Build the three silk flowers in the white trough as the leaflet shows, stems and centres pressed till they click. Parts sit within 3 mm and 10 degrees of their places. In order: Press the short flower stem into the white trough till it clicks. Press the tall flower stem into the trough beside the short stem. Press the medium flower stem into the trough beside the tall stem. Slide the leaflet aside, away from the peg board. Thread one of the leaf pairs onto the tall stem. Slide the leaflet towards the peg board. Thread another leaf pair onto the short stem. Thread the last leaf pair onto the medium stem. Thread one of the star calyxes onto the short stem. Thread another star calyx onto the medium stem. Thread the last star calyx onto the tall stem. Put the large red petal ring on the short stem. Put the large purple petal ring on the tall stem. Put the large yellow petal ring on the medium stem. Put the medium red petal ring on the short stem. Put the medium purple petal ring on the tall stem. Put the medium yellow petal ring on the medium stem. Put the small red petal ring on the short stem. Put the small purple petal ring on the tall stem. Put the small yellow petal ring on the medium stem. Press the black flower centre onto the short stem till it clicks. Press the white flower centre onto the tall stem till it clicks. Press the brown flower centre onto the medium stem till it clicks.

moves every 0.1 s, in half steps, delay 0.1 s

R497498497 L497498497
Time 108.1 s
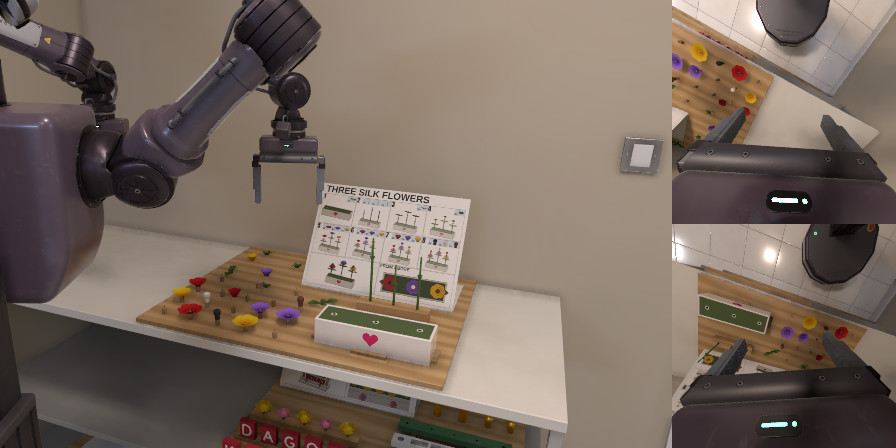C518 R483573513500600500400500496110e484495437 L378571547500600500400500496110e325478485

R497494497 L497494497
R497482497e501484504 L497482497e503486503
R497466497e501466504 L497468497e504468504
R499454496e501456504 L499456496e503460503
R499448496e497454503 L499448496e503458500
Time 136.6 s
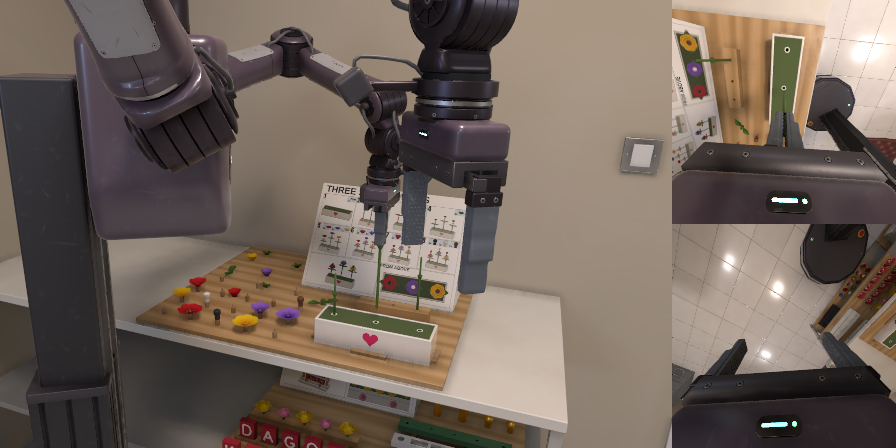C518 R528547364500600500474500597110e455469346 L530596519500600500465500406003e478500566

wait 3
L497516500
L497532500
L499536501
L499534501
L497528503
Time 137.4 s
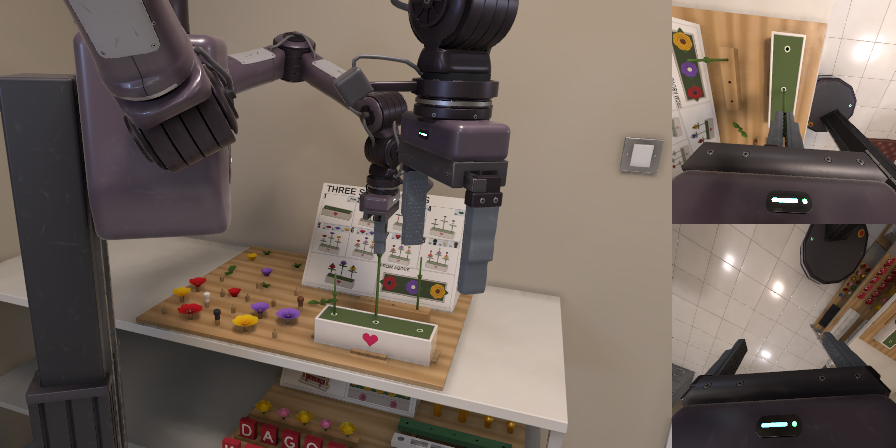C518 R528547364499600500474500597110e455469346 L530602519500600500465500406003e480504565

L496526502
L497528500
L497532500
L499526501
L499520501
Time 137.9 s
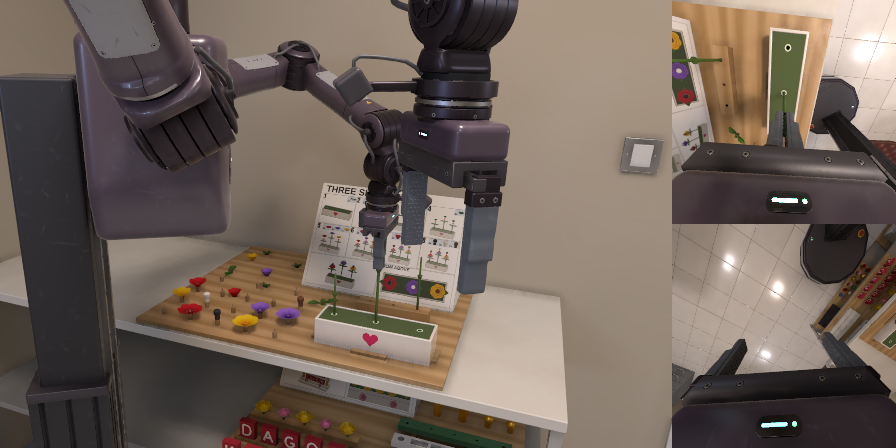C518 R528547364500600500474500597110e455469346 L530611519500600500465500406003e482508565

L499514501
L496512502
L497508500
L499504501
L499498501
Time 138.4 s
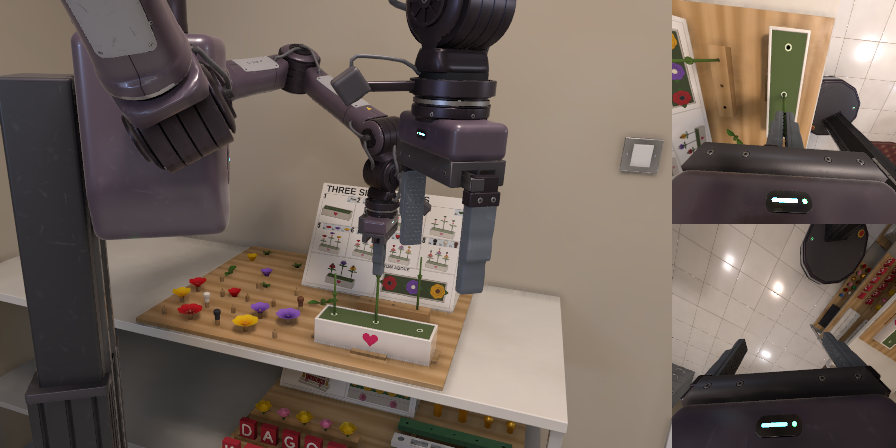C518 R528547364500600500474500597110e455469346 L530612519500600500465500406003e482509565

L497494500
hold
hold
hold
hold
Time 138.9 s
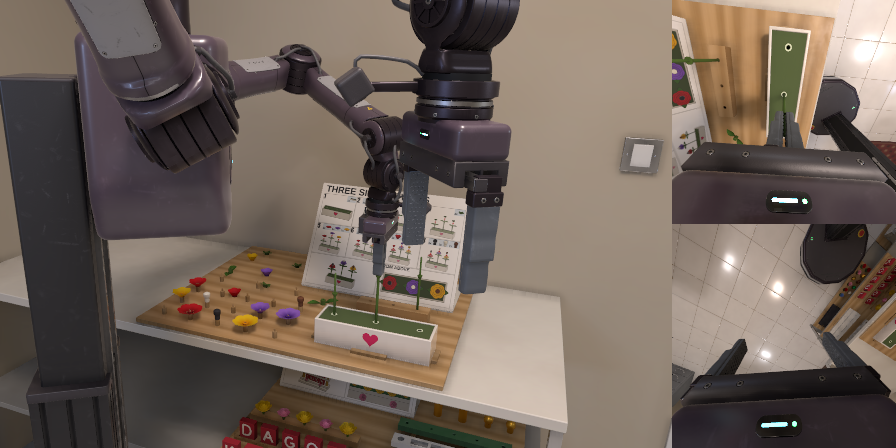C518 R528547364499600500474500597110e454469346 L530612519500600500465500406003e482509565

hold
L497496500
L497498500500502500521
hold
hold
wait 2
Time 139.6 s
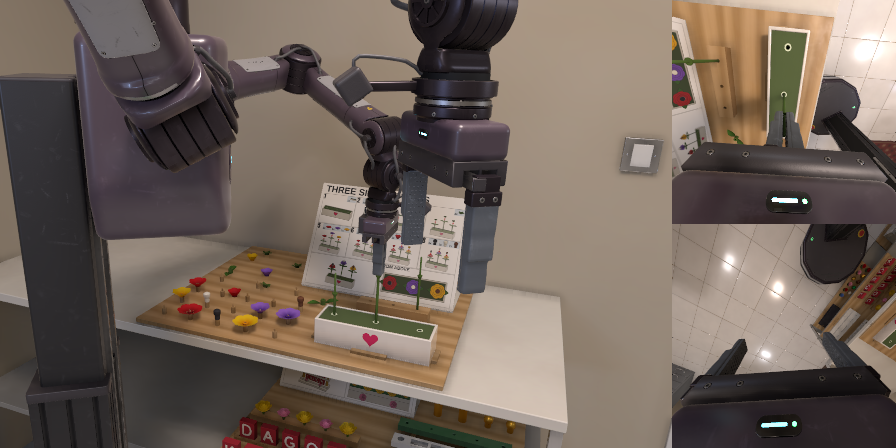C518 R528547364499600500474500597110e455469346 L530612519500600500464500407017e482509565

hold
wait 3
L499496501
L499492501
L497482500
L497470500
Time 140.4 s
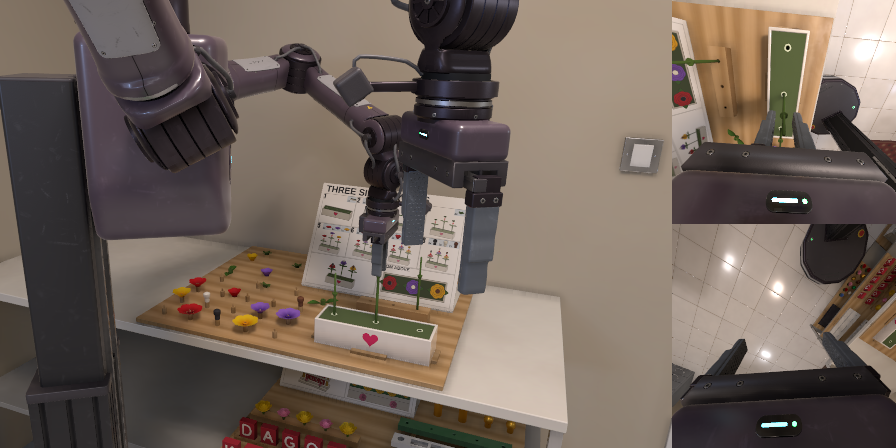C518 R528547364499600500474500597110e455469346 L530611519500600500464500407024e482508565

L503462500e497476497
L507458498500500500504
L517460497
L530466498
L540480508
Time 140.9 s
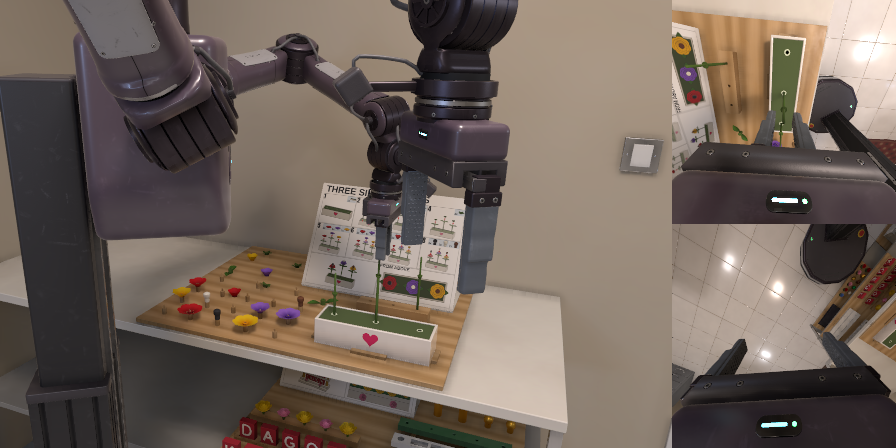C518 R528547364500600500474500597110e455469346 L534601519500600500464500407024e482503563

L544496520
L546510539
L549518556
L545522574
L543524585
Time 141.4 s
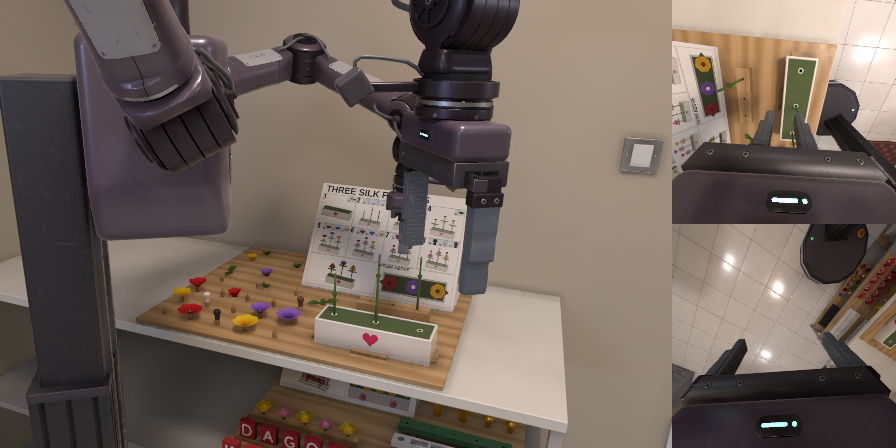C518 R528547364500600500474500597110e454469346 L549603531500600500464500407028e486505560

L537524583
L531520574
L525514560
L519510543
L509506528
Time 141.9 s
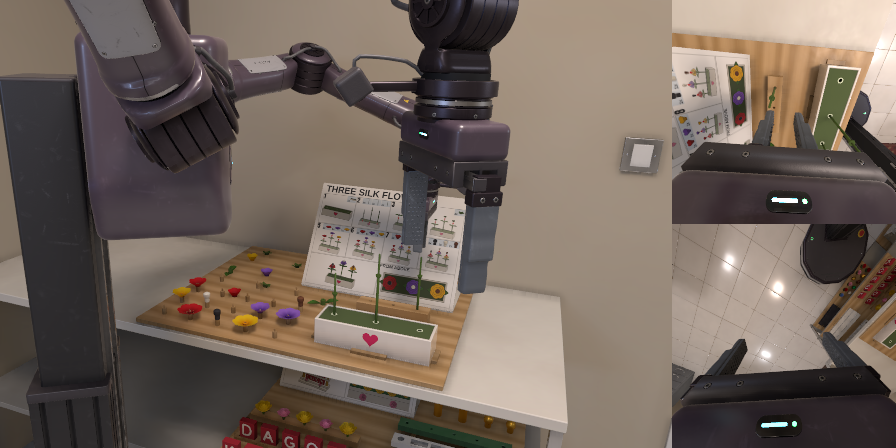C518 R528547364500600500474500597110e454469346 L557608549500600500464500407028e489509558

L503504514
L500500506
hold
hold
hold
hold
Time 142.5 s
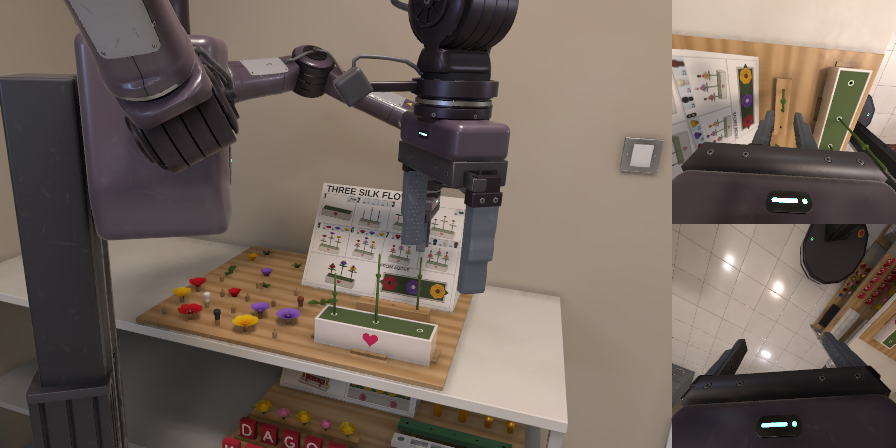C518 R528547364500600500474500597110e454469346 L558609551500600500464500407028e489510558

hold
L496514502500498500494
L497528503
L497538503e510530493
L497540503e508534494
L497540500
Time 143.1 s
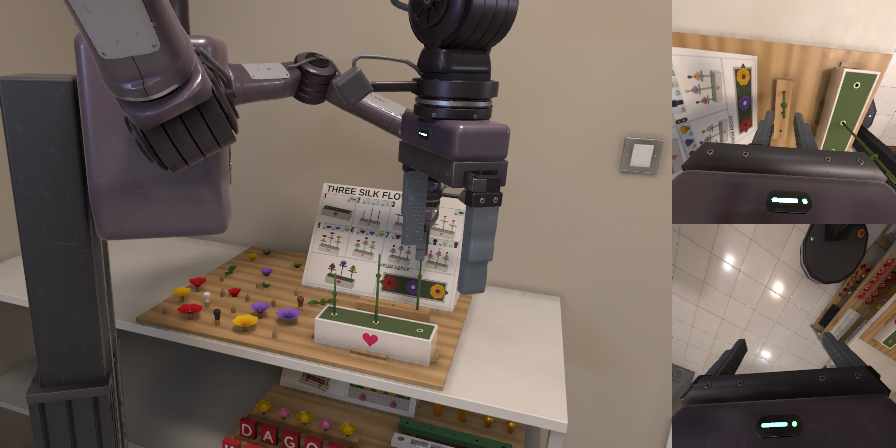C518 R528547364499600500474500597110e454469346 L558617552500600500465500406022e490515557

L497538500
L496534502
L496526502
L497512500
hold
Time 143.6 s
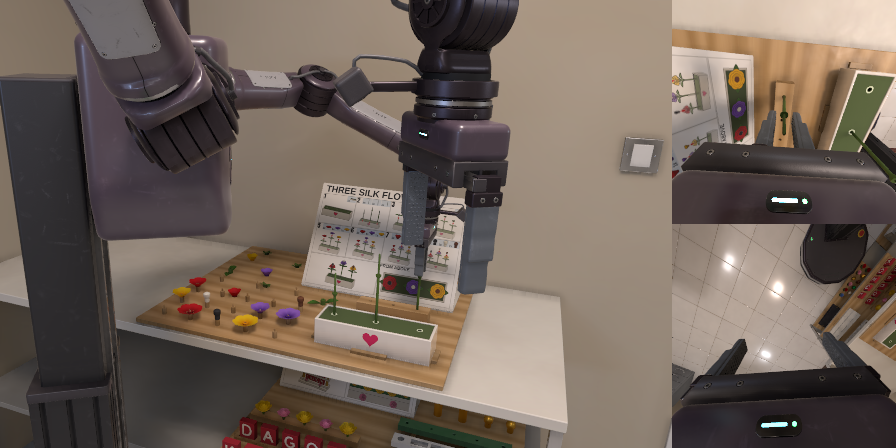C518 R528547364500600500474500597110e454469346 L558625552500600500465500406022e492520556

hold
L497498500500500500478
hold
hold
hold
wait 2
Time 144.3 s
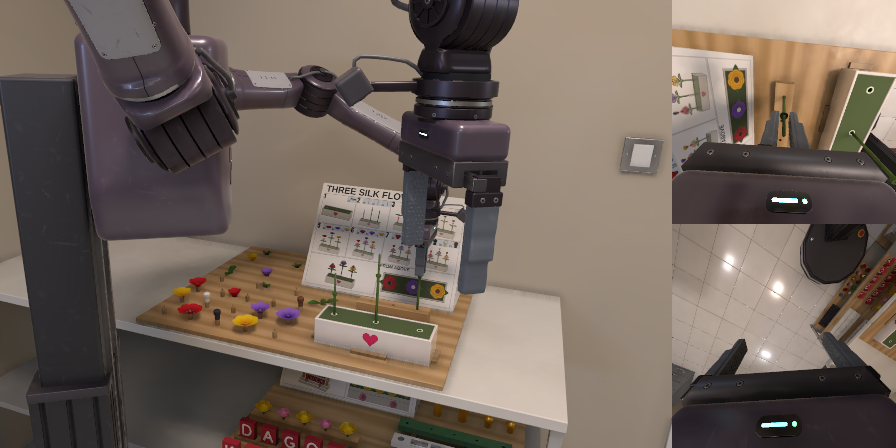C518 R528547364499600500474500597110e454469346 L558625552500600500465500406004e492520555

hold
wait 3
L499490501
L499480501
L496470502
L496462502
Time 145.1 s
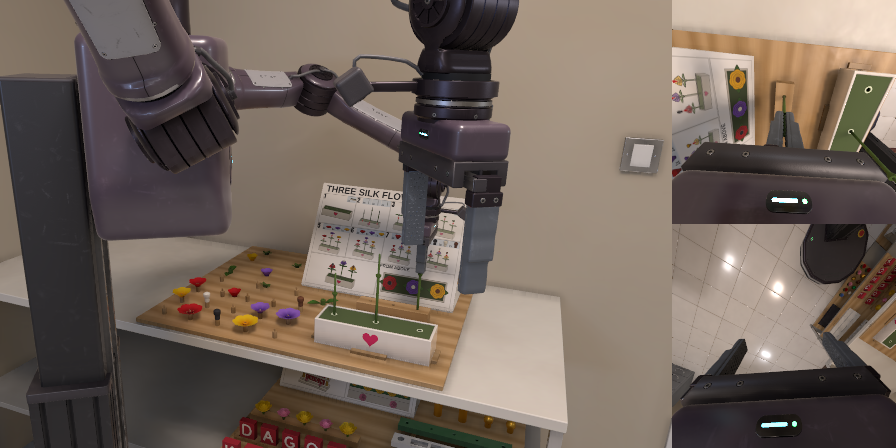C518 R528547364499600500474500597110e454469346 L558621552500600500465500406003e491518556

L497460500
L497462500
L496476499
L496490493
L494494483
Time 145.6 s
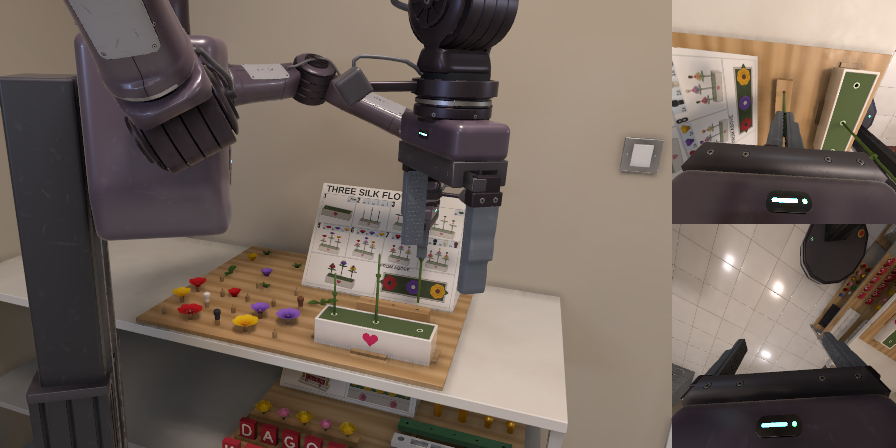C518 R528547364500600500474500597110e454469346 L558614551500600500465500406003e490514557

L494490472
L492484453
L489478437
L486474423
L485472414
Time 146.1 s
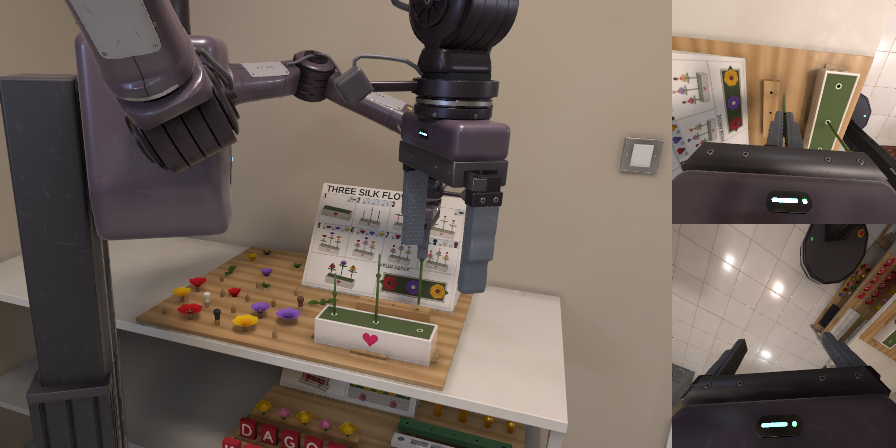C518 R528547364499600500474500597110e454469346 L557610539500600500465500406003e490511557

L487472410
L485474414
L487482427
L489488442
L492494459
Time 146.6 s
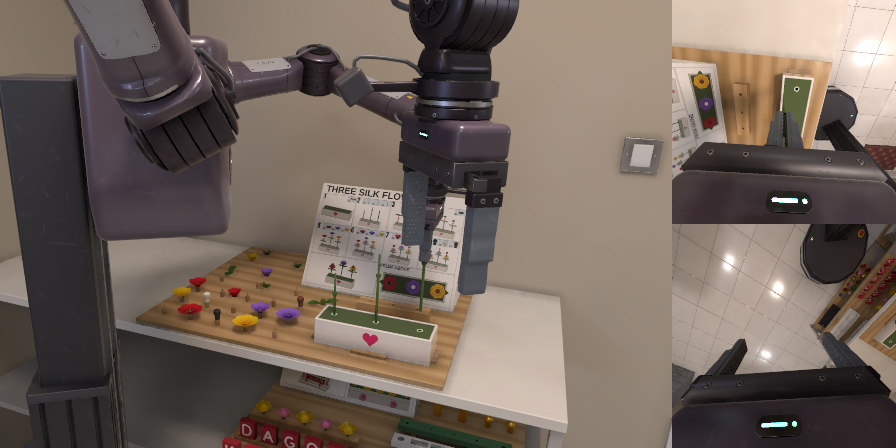C518 R528547364499600500474500597110e454469346 L554604516500600501465500406003e494509551

L494498475
L496502490
L497504497
hold
hold
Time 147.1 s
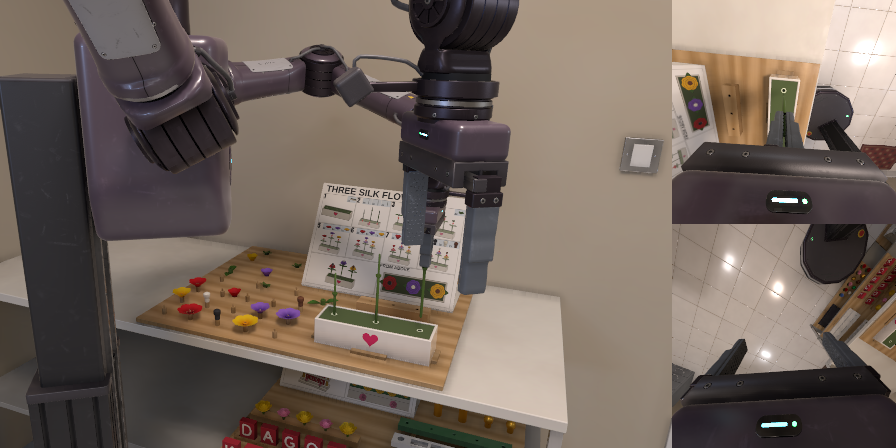C518 R528547364499600500474500597110e454469346 L553604511500600500465500406003e495509549

hold
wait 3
L496514502
L497530503e506512494
L499534501e507514493
L499528501e506516494
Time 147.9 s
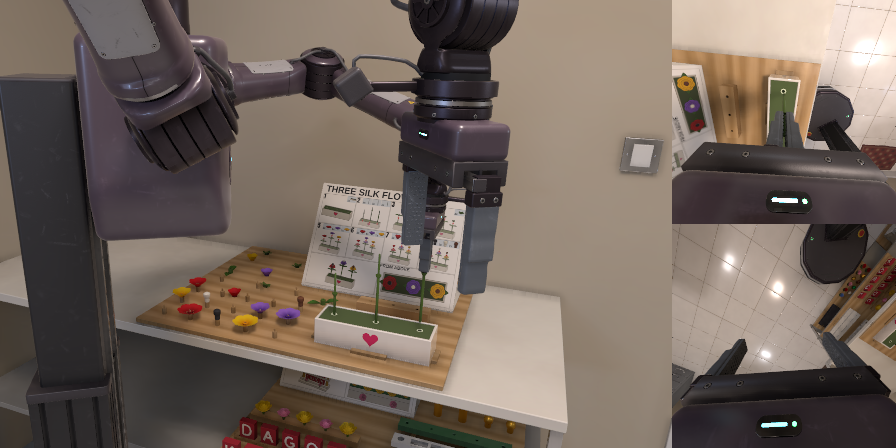C518 R528547364499600500474500597110e454469346 L553609511500600500465500406003e496512549

L496526502e504516496
L496526502e504514496
L499528501
L499532501
L497526500
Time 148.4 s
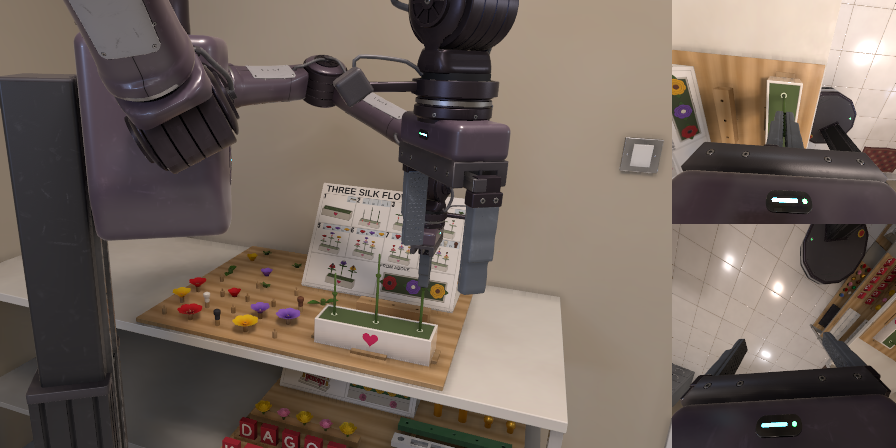C518 R528547364500600500474500597110e454469346 L553618511499600500465500406003e497516547

L497516500
L496512502
L496514502499502499500
L496510502
L497504503
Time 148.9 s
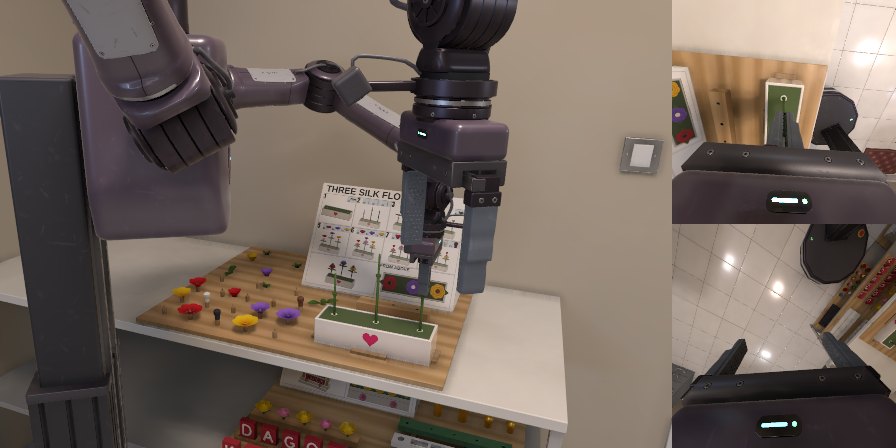C518 R527547364500600500474500597110e455469346 L553619511500600500464500407003e497517547

L497498500500500500500
L497494500
hold
hold
hold
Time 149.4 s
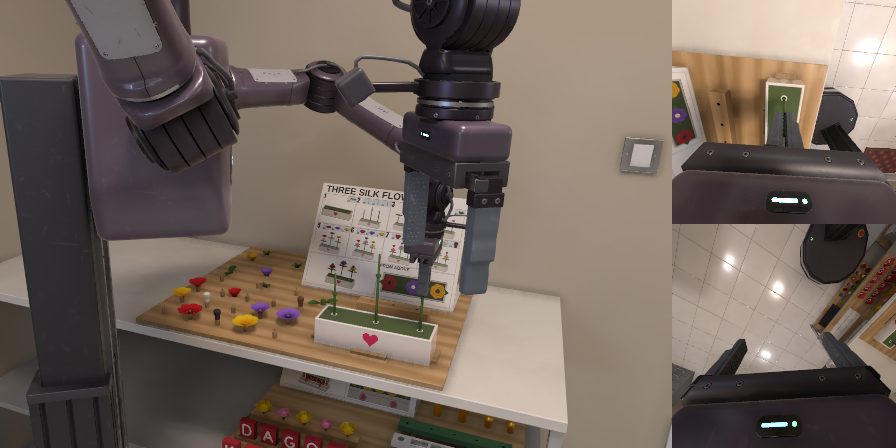C518 R528547364499600500474500597110e454469346 L553619511500600500464500407003e497517547

hold
hold
L497496500
L497498500500500500521
hold
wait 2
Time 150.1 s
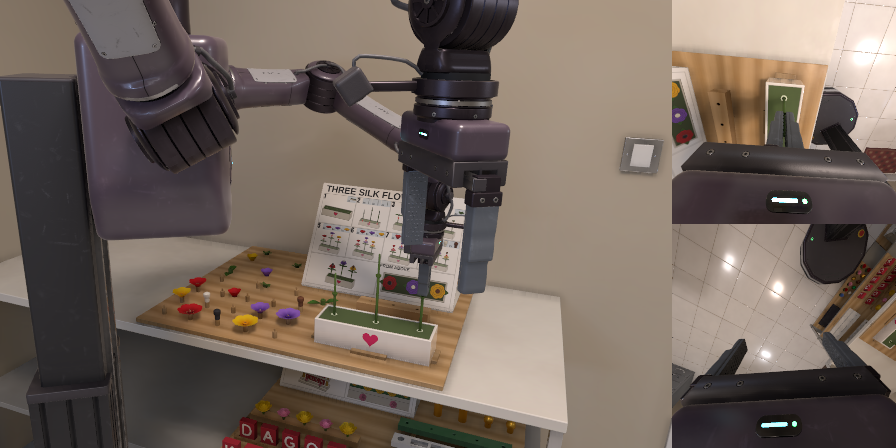C518 R528547364500600500474500597110e454469346 L553619511500600500464500407020e497517547

hold
hold
hold
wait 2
L496496502
L496492502
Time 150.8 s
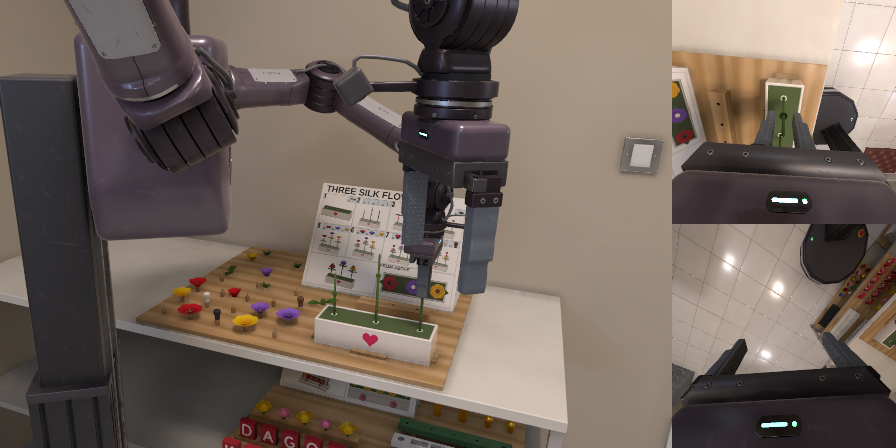C518 R528547364499600500474500597110e454469346 L553619511500600500464500407024e497517547

L499480501
L497470503
L494460506
L493452513499500499512
L488448527
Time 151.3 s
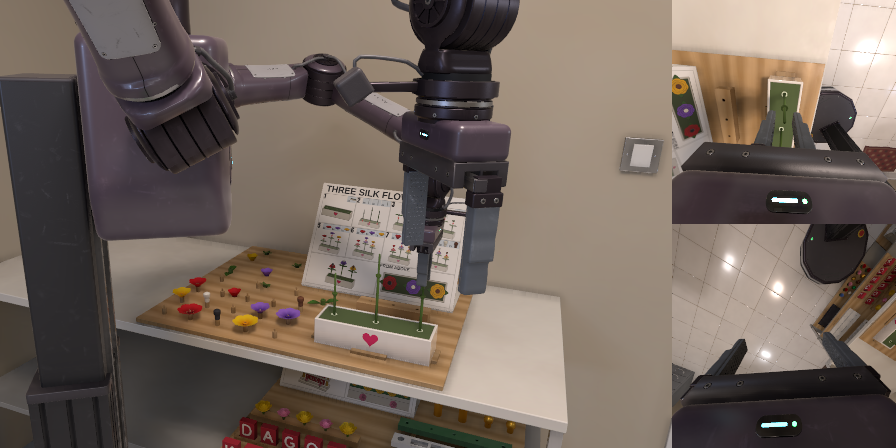C518 R528547364499600500474500597110e454469346 L553610512500600500464500407024e495512550

L480446541500500500500
L473450557
L468454571
L464458584
L460460591e444472546
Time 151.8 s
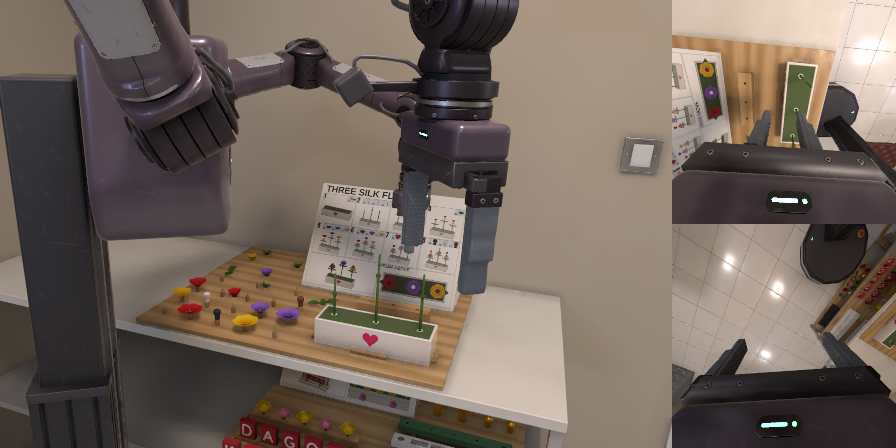C518 R528547364499600500474500597110e454469346 L546597529500600500464500407036e483505563

L460462594
L458462596e441470535
L457464597e440472531
L457464597
L457468597
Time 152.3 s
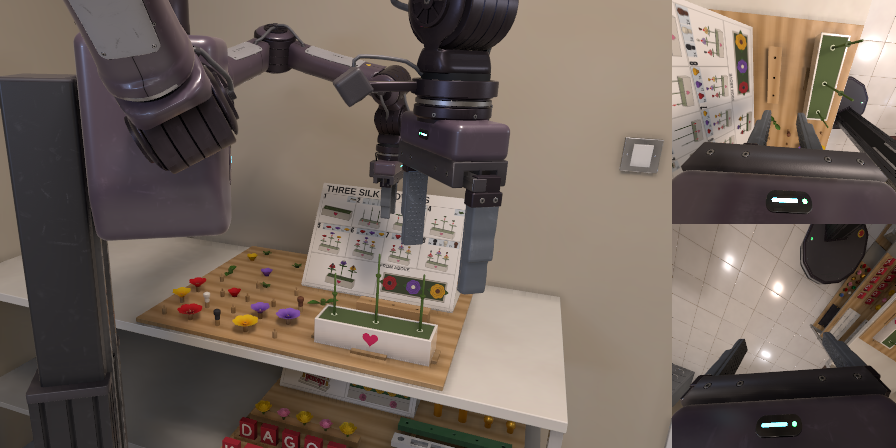C518 R528547364499600500474500597110e454469346 L534587556500600500464500407036e465498574

L458472598
L457478600501502501500
L455480601
L455484601e463500512
L457488600e469500509
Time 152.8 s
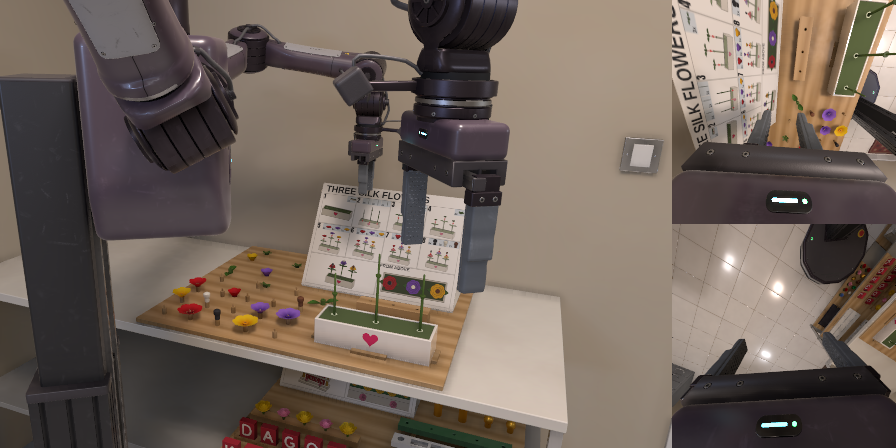C518 R528547364500600500474500597110e455469346 L523581584500600500463500407036e450499580

L457492600e477502506
L455496601
L458496601
L458498598
L458502593
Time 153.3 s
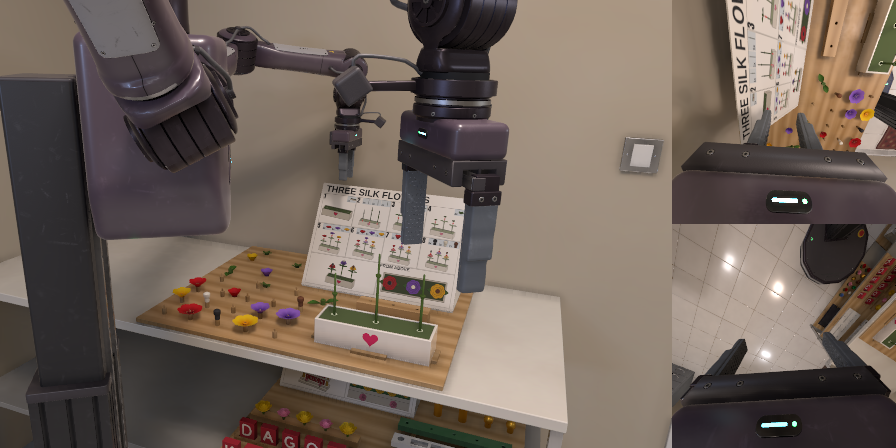C518 R528547365500600500474500597110e455469346 L511580613500600500464500407036e445501582

L462506586
L469508570
L476510554
L482512539
L489512523
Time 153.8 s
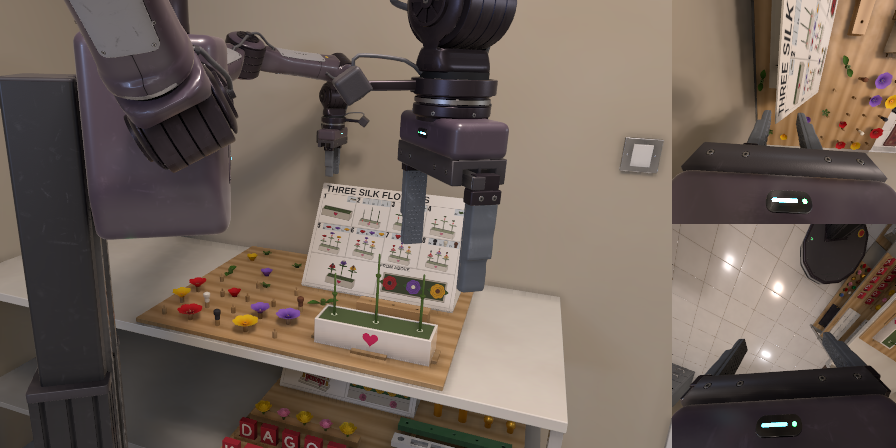C518 R528547365500600500474500597110e455469346 L503583632500600500463500407036e450503581

L493508510
L496506502
hold
L497500497
hold
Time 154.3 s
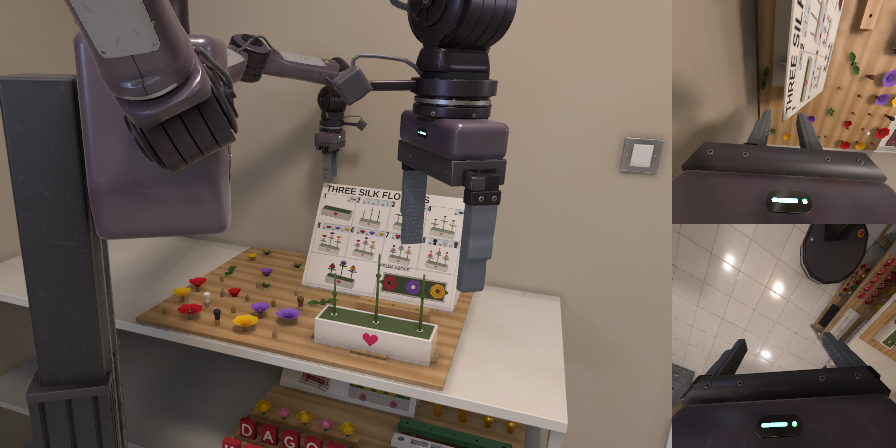C518 R528547365500600500474500597110e455469346 L503585633500600500463500407036e451504581

hold
hold
hold
L498496496
L498496493
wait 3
L499512499500500500497
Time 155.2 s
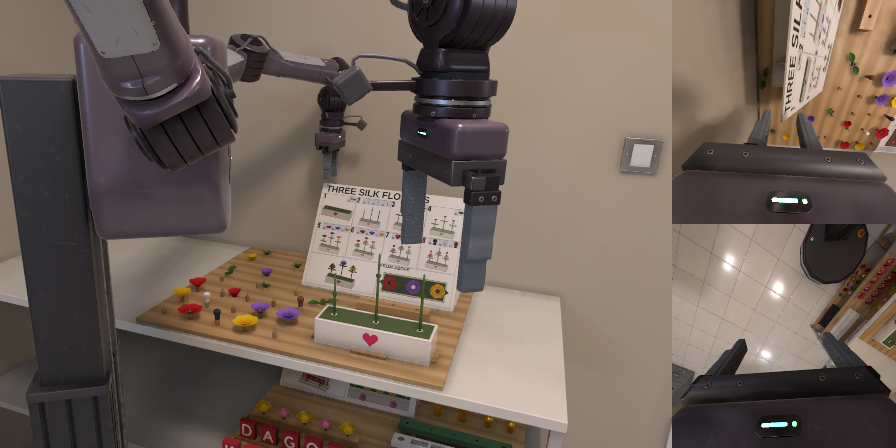C518 R528547365500600500474500597110e455469346 L503585633500600500464500407036e451504581

L497528500
L497530500
L497524497
L497514497
L497502497501500499497
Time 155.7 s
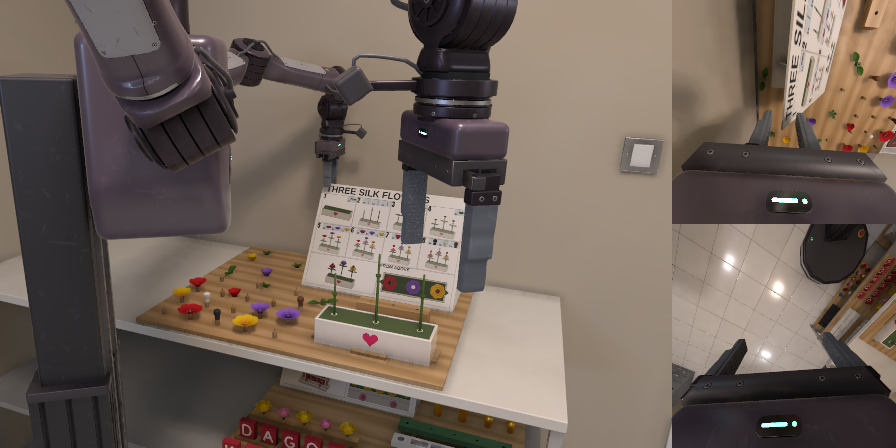C518 R528547365500600500474500597110e455469346 L503592633500600500464500407033e451507582

hold
L498498496500500500497
L500498497
L499498499500500500497
hold
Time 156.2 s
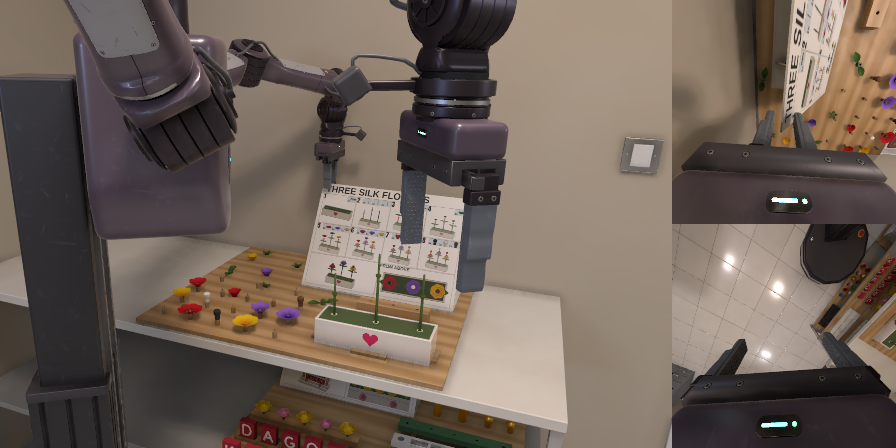C518 R528547365500600500474500597110e455469346 L503592633500600500464500407024e451507582

L497498497500500500497
R497500497
L497496497500500500497
hold
L497498497500500500497
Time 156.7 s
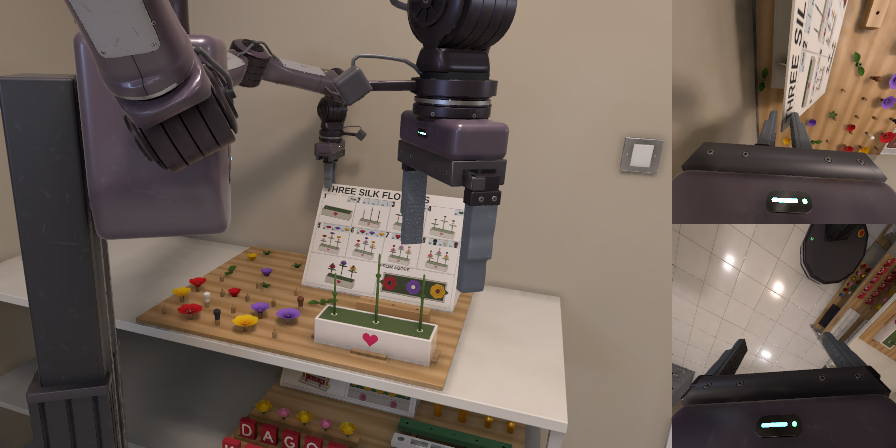C518 R528547365500600500474500597110e455469346 L503592633500600500464500407018e451507582

hold
L497498497500500500497
hold
L500498497501500499497
hold
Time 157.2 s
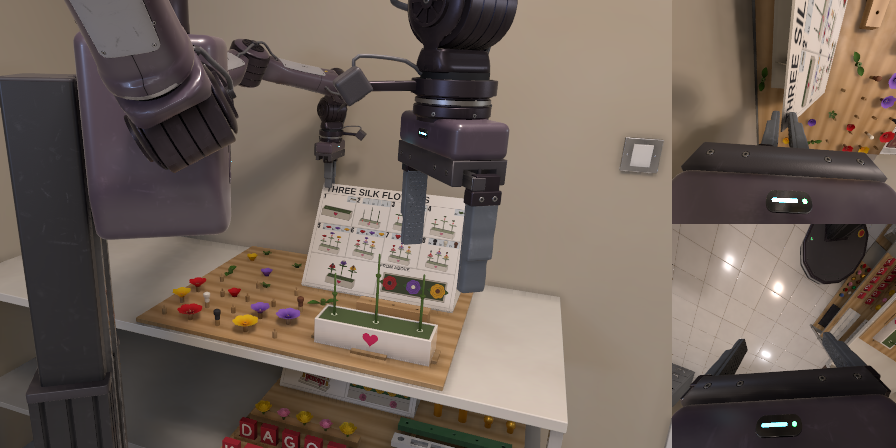C518 R528547365500600500474500597110e455469346 L503592633500600500464500407009e451507582

L499498499500500500497
hold
hold
hold
hold
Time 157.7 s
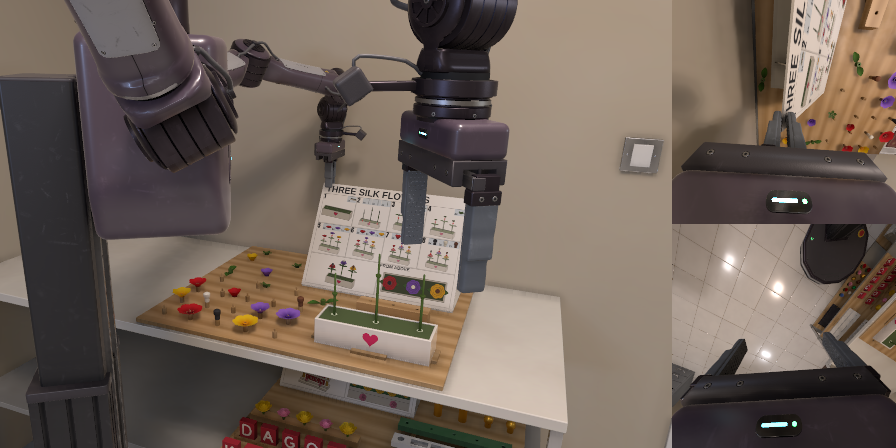C518 R528547365500600500474500597110e455469346 L503592633500600499464499407008e451507582

L510498493
L524498487
L539498482
L549498481
L550498479501500499500
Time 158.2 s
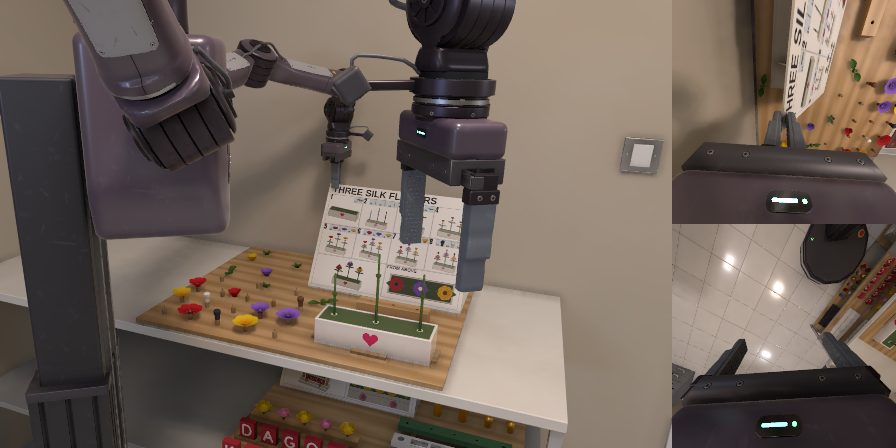C518 R528547365500600500474500597110e455469346 L511592630500600499463499407008e458507579

L548498479
L535498484
L521498490
L508498494
L501498499503500500528
